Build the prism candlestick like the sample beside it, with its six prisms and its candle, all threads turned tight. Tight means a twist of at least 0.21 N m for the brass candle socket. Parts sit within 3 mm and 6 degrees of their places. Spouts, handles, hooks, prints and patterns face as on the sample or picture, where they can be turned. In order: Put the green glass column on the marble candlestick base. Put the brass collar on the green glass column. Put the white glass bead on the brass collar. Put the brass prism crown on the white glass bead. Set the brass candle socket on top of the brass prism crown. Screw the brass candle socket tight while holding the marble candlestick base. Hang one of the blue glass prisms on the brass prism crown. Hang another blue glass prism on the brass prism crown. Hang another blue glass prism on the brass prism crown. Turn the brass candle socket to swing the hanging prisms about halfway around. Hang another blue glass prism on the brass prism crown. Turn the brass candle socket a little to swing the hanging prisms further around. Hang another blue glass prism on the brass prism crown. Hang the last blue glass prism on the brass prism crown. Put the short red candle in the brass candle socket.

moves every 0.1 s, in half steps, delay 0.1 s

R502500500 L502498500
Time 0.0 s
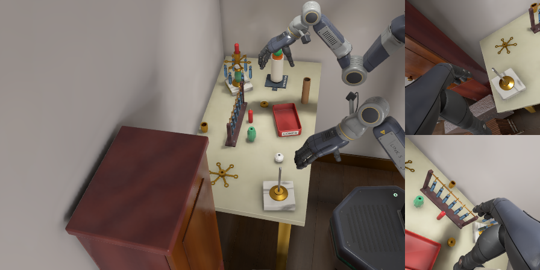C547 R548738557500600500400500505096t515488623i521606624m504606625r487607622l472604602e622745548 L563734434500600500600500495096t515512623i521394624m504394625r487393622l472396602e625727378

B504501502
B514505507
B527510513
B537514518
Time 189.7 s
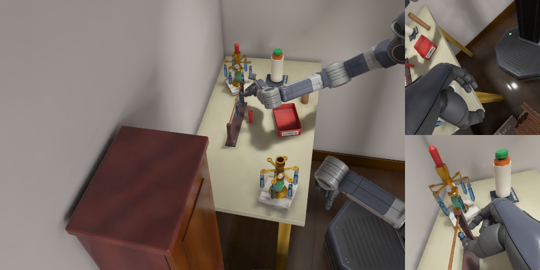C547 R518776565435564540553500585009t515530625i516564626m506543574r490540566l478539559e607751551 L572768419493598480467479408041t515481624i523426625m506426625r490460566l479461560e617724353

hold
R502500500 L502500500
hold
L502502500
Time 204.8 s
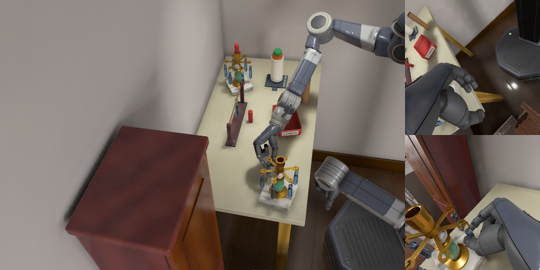C547 R530773464509564424401500488003t515534624i516560626m507544567r490541560l479540554e589705563 L572769419493598480467479408041t515481624i523426625m506426625r490460566l479461560e617725353

Rt500497500m500500502r500500502l500500502
Rm500499503r500500504l500499502
Ri500501500m500499504r500500504l501498503
Rt500499500m500499503r500500502l501499503
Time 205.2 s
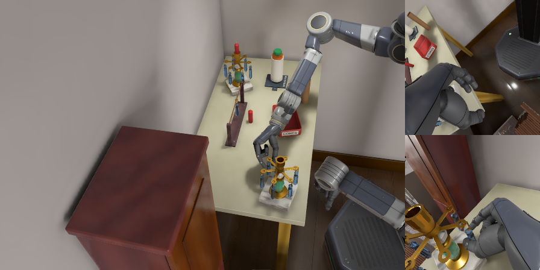C547 R530773464509564424401500488008t515531624i515563626m507543570r490540563l478540556e589705563 L572769419493598480467479408041t515481624i523426625m506426625r490460566l479461560e617725353

Rr500500502
Rm499500502
Rl500500501
Rm500501502r500500501
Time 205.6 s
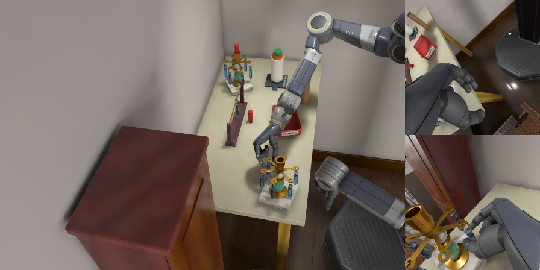C547 R530773464509564424401500488008t515530624i515564626m506542573r490540565l479539559e589705563 L572769419493598480467479408041t515481624i523426625m506426625r490460566l479461560e617725353

hold
R501496512m500501501
R499492534
R497490552500508500500
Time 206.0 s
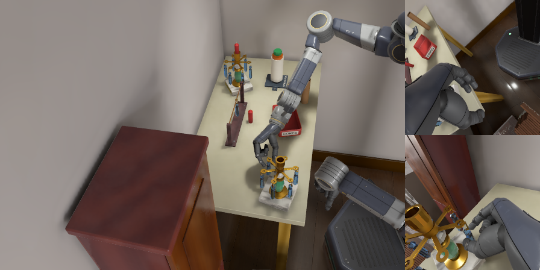C547 R530773465509564424401500488009t515530624i515564626m507543574r490540566l479539559e589703564 L572769419493598480467479408041t515481624i523426625m506426625r490460566l479461560e617725353

R498490562502520500500
R500494562502528500500
R501496554502534500500
R499498548502536500500
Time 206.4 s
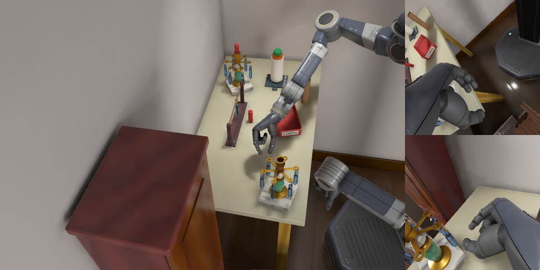C547 R528771479497565424400500505009t515530624i515564626m506543574r490540566l479539559e600710574 L572769419493598480467479408041t515481624i523426625m506426625r490460566l479461560e617725353

R497498548502536500500
R495498546502536500500e555576491
R497498546502536498500
R497498546502536498500
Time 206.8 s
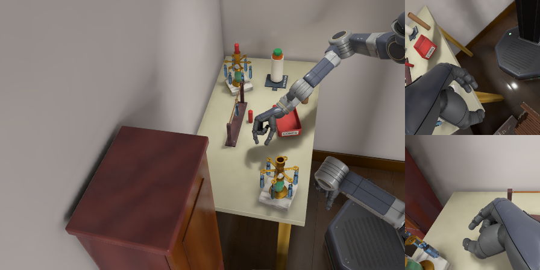C547 R526771490476566429405500532009t515530624i515564626m506543574r490540566l479539559e617734575 L572769419493598480467479408041t515481624i523426625m506426625r490460566l479461560e617725353

R497498546502536500500
R498498544502536500500
R498500544502536498500e516536475
R498500542502536498500e508528477
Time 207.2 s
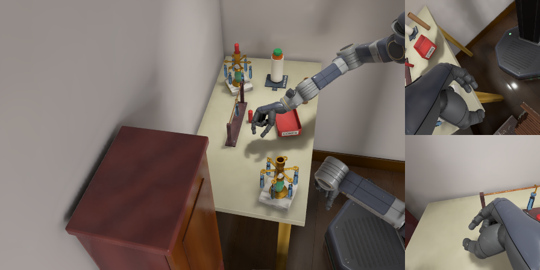C547 R525771500460567438416500555009t515530624i515564626m506543574r490540566l479539559e625746570 L572769419493598480467479408041t515481624i523426625m506426625r490460566l479461560e617725353

R498498544502536498500e504526476
R498498544502536498500e500522476
R498498544502536498500e494518477
R498498542502536498500e490514477
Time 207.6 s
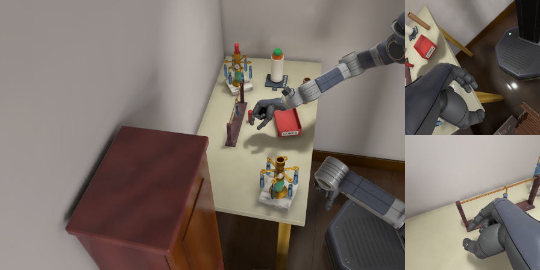C547 R523771511444569454437501578009t515530624i515564626m506543574r490540566l479539559e627752565 L572769419493598480467479408041t515481624i523426625m506426625r490460566l479461560e617725353

R496498544502536498500e486512479
R496498544502536498500e482508480
R496500544502536498500e478504482
R496500544502536498500e474500483
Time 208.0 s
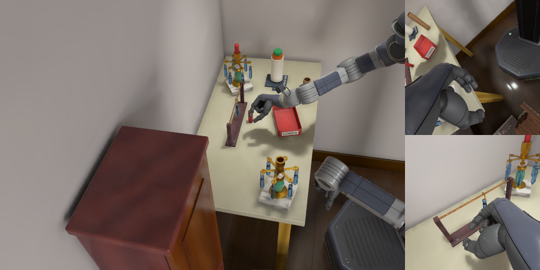C547 R522771522435571472461500592009t515530624i515564626m506543574r490540566l479539559e624754561 L572769419493598480467479408041t515481624i523426625m506426625r490460566l479461560e617725353

R496498544500536498500e471498485
R494496544500536498500e469496485
R494498542500536498500e467494485
R494498542500536498500e467492487
